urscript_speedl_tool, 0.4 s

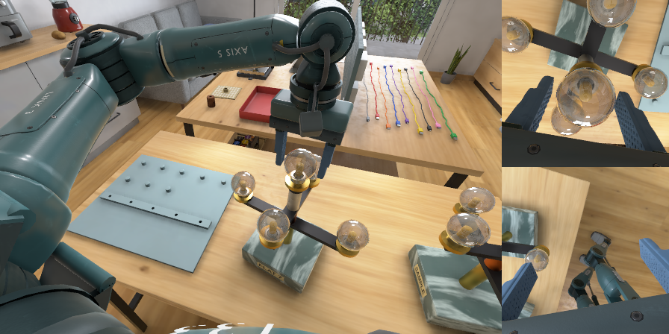R 530 209 -24, 0 100 -1, 18 -1 -98, 110. L 88 285 324, 0 100 0, -90 0 44, 66. Base. Head 28 42. Camera 581, 0 67 74, 100 0 0

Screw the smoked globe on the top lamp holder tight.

speedl(in_tool([0.000, 0.000, 0.000, 0.00, 0.00, 0.00]), a=5) # right
rq_move(0) # right
speedl(in_tool([0.000, 0.000, 0.001, 0.00, 0.00, -2.01]), a=5) # left
rq_move(102) # left
set_base([0.000, 0.000, 0.000])
set_head([0.00, 0.00])
